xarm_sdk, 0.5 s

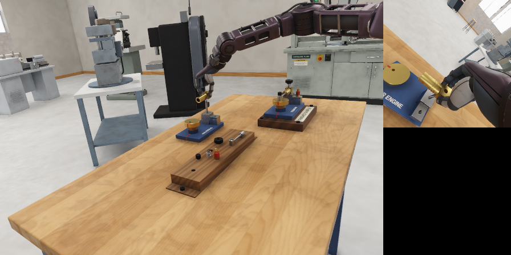R 609 -431 137, -1 0 -100, 90 -44 -1, 18, tips 13 19 104, 19 50 106, 5 50 105, -8 35 48, -18 35 43. Camera 504 569 379, 16 -92 -35, -99 -13 -10
arm.set_servo_cartesian([608.6, -431.0, 137.3, -179.7, 0.1, 63.6])
arm.set_gripper_position(194)
arm.move_thumb(12.6, 19.3, 104.4)
arm.move_index(19.4, 50.5, 105.6)
arm.move_middle(4.7, 50.0, 104.5)
arm.move_ring(-8.1, 34.9, 47.7)
arm.move_little(-18.2, 34.5, 43.0)

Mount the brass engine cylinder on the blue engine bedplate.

arm.set_servo_cartesian([610.1, -433.2, 135.2, -180.0, 0.3, 63.3])
arm.set_gripper_position(41)
arm.move_thumb(15.3, 45.4, 95.2)
arm.move_index(17.9, 36.1, 100.1)
arm.move_middle(4.8, 38.7, 99.3)
arm.move_ring(-9.1, 36.0, 46.5)
arm.move_little(-18.0, 34.7, 42.7)
